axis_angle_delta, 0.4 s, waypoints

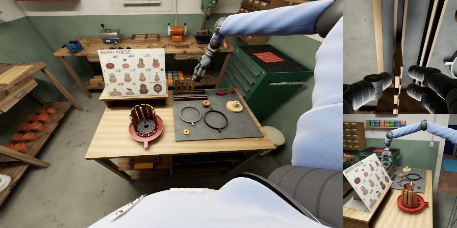R 882 -347 1028, 0 38 -93, -99 12 5, 23, tips 0 -23 177, 15 22 178, -15 22 178. Base. Head -10 50. Camera 134 -21 1538, 63 -11 -77, -18 -98 0

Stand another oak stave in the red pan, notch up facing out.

position: -0.1 0.1 -2.6; rotation: -0.52 -0.67 -0.53 0.7; gripper: 2.3; thumb: 0.0 0.1 0.0; index: 0.0 0.0 0.0; middle: 0.0 0.0 0.0
base: 0.0 0.0 0.0
